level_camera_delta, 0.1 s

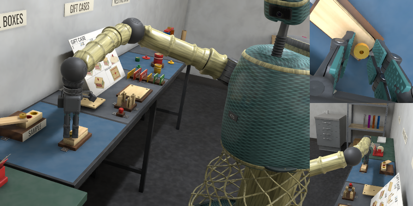R -221 621 1122, 0 100 0, 18 0 -98, 32. Base. Camera 1485, 5 39 92, 99 -14 0

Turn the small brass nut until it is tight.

R500500500500503500480
